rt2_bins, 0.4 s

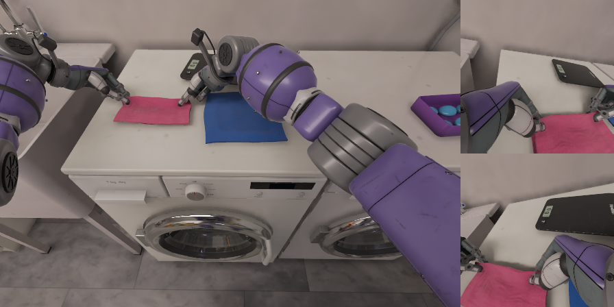R 660 159 21, -27 70 -66, 93 2 -36, 0, tips 17 39 125, 16 54 126, 6 45 62, -10 43 56. L 660 319 23, -15 -71 -68, -97 -1 23, 0, tips 16 -39 125, 16 -55 126, 6 -45 63, -10 -43 55. Camera 182 4 386, 63 3 -77, 5 -100 0

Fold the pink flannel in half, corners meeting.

0 133 121 141 128 128 128 148 123 67 147 118 190 150 128 127 135 128 127 135 133 133 141 129 128 129 145 123 188 147 119 68 149 128 129 133 128 129 135
